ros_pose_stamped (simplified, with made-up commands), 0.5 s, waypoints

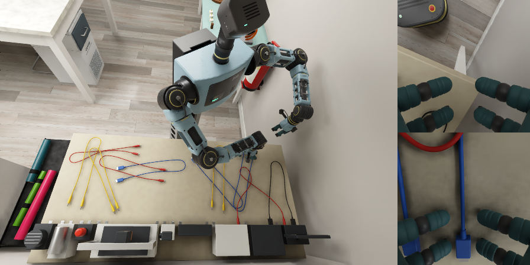R 363 79 -7, 0 0 -100, -81 -59 0, 26, tips 19 -21 109, 19 21 109, -19 21 109, -19 -21 109. L 396 301 101, 0 0 -100, 22 98 -1, 22, tips 19 19 109, 19 -19 109, -19 -19 109, -19 19 109. Base. Camera 423 -469 984, -29 37 -88, 60 79 13
right_pose: {position: {x: 0.3633, y: 0.0789, z: -0.0068}, orientation: {x: -0.891, y: 0.454, z: 0.000, w: 0.001}}
right_gripper: {position: 0.0258}
right_thumb: {thumb_x: 0.0186, thumb_y: -0.0211, thumb_z: 0.1090}
right_index: {index_x: 0.0186, index_y: 0.0209, index_z: 0.1091}
right_middle: {middle_x: -0.0186, middle_y: 0.0209, middle_z: 0.1091}
right_ring: {ring_x: -0.0186, ring_y: -0.0212, ring_z: 0.1087}
left_pose: {position: {x: 0.3962, y: 0.3014, z: 0.1007}, orientation: {x: -0.110, y: -0.994, z: 0.002, w: 0.002}}
left_gripper: {position: 0.0216}
left_thumb: {thumb_x: 0.0186, thumb_y: 0.0187, thumb_z: 0.1092}
left_index: {index_x: 0.0186, index_y: -0.0191, index_z: 0.1092}
left_middle: {middle_x: -0.0186, middle_y: -0.0187, middle_z: 0.1090}
left_ring: {ring_x: -0.0186, ring_y: 0.0189, ring_z: 0.1088}
base: {forward: 0.0000, left: 0.0000, turn_left: 0.000}

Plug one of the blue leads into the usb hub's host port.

right_pose: {position: {x: 0.3632, y: 0.0792, z: -0.0093}, orientation: {x: -0.891, y: 0.454, z: 0.000, w: 0.001}}
right_gripper: {position: 0.0107}
right_thumb: {thumb_x: 0.0186, thumb_y: -0.0128, thumb_z: 0.1089}
right_index: {index_x: 0.0186, index_y: 0.0127, index_z: 0.1089}
right_middle: {middle_x: -0.0186, middle_y: 0.0126, middle_z: 0.1090}
right_ring: {ring_x: -0.0186, ring_y: -0.0134, ring_z: 0.1087}
left_pose: {position: {x: 0.3962, y: 0.3015, z: 0.1006}, orientation: {x: -0.110, y: -0.994, z: 0.002, w: 0.002}}
left_gripper: {position: 0.0214}
left_thumb: {thumb_x: 0.0186, thumb_y: 0.0188, thumb_z: 0.1097}
left_index: {index_x: 0.0186, index_y: -0.0193, index_z: 0.1094}
left_middle: {middle_x: -0.0186, middle_y: -0.0194, middle_z: 0.1094}
left_ring: {ring_x: -0.0186, ring_y: 0.0186, ring_z: 0.1087}
base: {forward: 0.0000, left: -0.0001, turn_left: 0.000}
